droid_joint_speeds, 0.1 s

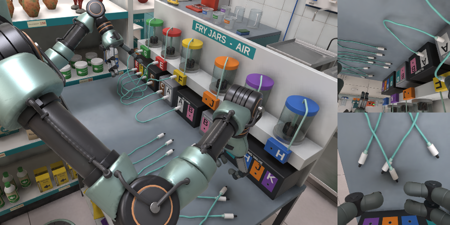R joints 11 54 96 54 -101 -69, 464 -497 979, 6 -2 -100, 27 96 0, 22, tips 0 -20 130, 12 19 131, -12 19 131. L joints 32 -8 95 37 -113 -149, 558 37 1069, 9 -66 -75, 99 14 0, 126, tips 0 75 146, 12 -74 146, -12 -74 147. Torso joints 779. Base. Camera -28 -668 1516, 63 51 -59, 67 -74 7

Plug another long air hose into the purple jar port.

[-0.03, -0.17, -0.11, -0.15, -0.04, 0.46, 0.82, 0.000, 0.000, 0.000, 0.000, 0.000, 0.000, 0.000, 0.000, 0.000, 0.00, 0.00, -0.01, 0.00, 0.00, 0.00, 0.00, 0.000, 0.000, 0.000, 0.000, 0.000, 0.000, 0.000, 0.000, 0.000, 0.000, 0.000, 0.000, 0.00]
